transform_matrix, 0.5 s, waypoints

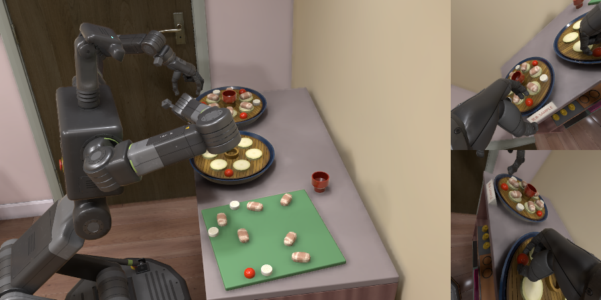R 399 46 49, 0 0 -100, 80 60 0, 13, tips 15 26 125, 15 66 126, 7 43 73, -10 40 65, -22 39 59. L 401 296 118, 0 0 -100, -97 26 0, 62, tips 15 -8 124, 24 -85 126, 6 -86 126, -10 -40 66, -22 -39 60. Base. Camera 54 -1394 1063, 22 78 -58, 95 -31 -5
right matrix: -0.600 0.800 -0.001 0.399 0.800 0.600 0.002 0.046 0.002 0.000 -1.000 0.049; gripper: 0.013; thumb: 0.015 0.026 0.125; index: 0.015 0.066 0.126; middle: 0.007 0.043 0.073; ring: -0.010 0.040 0.065; little: -0.022 0.039 0.059
left matrix: -0.257 -0.966 -0.005 0.401 -0.966 0.257 -0.003 0.296 0.004 0.004 -1.000 0.118; gripper: 0.062; thumb: 0.015 -0.008 0.124; index: 0.024 -0.085 0.126; middle: 0.006 -0.086 0.126; ring: -0.010 -0.040 0.066; little: -0.022 -0.039 0.060
base: 0.000 0.000 0.000

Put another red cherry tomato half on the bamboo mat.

right matrix: -0.599 0.801 -0.002 0.399 0.801 0.599 0.001 0.046 0.002 -0.001 -1.000 0.049; gripper: 0.025; thumb: 0.015 0.020 0.125; index: 0.015 0.076 0.125; middle: 0.006 0.043 0.074; ring: -0.010 0.041 0.066; little: -0.021 0.039 0.059
left matrix: -0.257 -0.966 -0.004 0.401 -0.966 0.257 -0.002 0.296 0.003 0.004 -1.000 0.118; thumb: 0.015 -0.007 0.124; little: -0.021 -0.039 0.060
